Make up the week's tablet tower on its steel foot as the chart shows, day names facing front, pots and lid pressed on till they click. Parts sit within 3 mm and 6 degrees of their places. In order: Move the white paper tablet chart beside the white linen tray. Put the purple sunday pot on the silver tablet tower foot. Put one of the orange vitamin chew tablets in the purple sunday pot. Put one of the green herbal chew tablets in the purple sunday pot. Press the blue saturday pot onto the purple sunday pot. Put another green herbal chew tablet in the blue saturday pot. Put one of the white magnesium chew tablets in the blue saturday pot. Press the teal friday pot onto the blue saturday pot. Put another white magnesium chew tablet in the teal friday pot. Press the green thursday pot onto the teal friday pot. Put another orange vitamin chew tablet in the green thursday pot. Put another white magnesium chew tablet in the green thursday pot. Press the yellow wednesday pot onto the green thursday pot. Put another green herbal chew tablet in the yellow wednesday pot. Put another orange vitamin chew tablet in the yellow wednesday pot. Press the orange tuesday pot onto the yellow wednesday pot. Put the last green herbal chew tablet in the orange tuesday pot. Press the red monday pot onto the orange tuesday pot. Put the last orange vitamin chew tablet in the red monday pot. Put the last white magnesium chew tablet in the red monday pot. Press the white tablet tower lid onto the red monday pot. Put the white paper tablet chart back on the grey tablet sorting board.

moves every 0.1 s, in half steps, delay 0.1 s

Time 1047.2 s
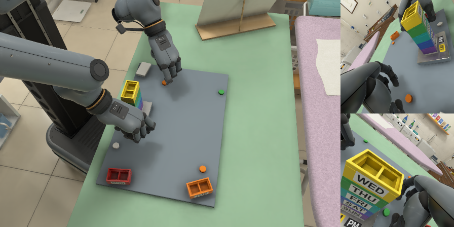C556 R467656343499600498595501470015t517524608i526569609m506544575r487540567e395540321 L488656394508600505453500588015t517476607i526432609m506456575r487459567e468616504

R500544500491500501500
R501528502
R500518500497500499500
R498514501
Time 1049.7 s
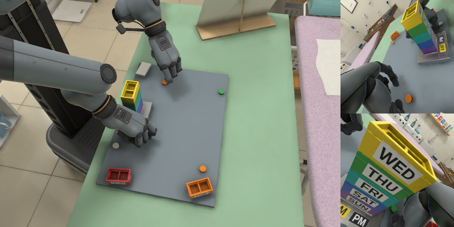C556 R467664343497600492596500471015t517524608i526569609m506544575r487540567e400546322 L488656394508600505453500588015t517476607i526432609m506456575r487459567e468616504

R500512500
R498510501
hold
hold
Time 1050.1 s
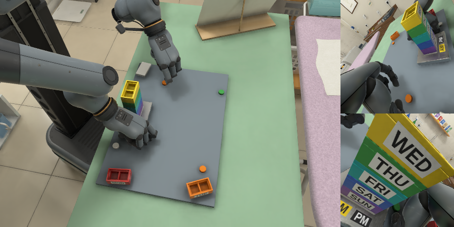C556 R467666343497600491596500470014t517525607i526568608m506544575r487540567e401548323 L488656394509600505453500588015t517476607i526432609m506456575r487459567e468616504

R499492498506500499500
R499476498511500498500
R499452498511500496500
R497436499511500496500
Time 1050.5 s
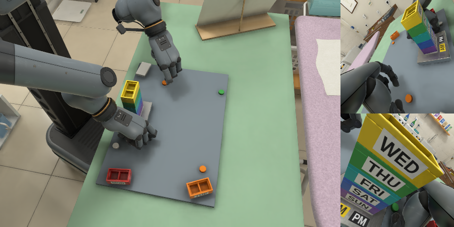C556 R467664343498600495595500470015t517524608i526569609m506544575r487540567e399546322 L488656394508600505453500588015t517476607i526432609m506456575r487459567e468616504

R498444501
R500464500
R502484499
R502494499
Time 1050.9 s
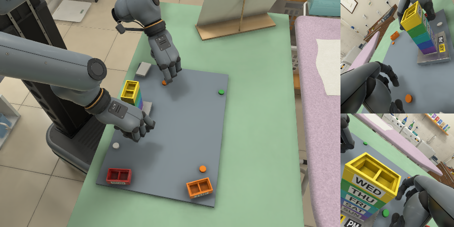C556 R467653343500600500595500470015t517524608i526569609m506544575r487540567e393538321 L488656394508600505453500588015t517476607i526432609m506456575r487459567e468616504

hold
hold
hold
hold
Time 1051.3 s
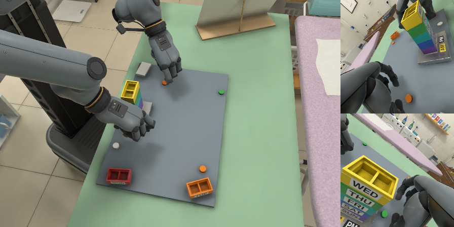C556 R467653343500600500595500470015t517524608i526569609m506544575r487540567e393537322 L488656394508600505453500588015t517476607i526432609m506456575r487459567e468616504

hold
hold
hold
R500508500492484502500e501508497
R502516499483468503500e506510499
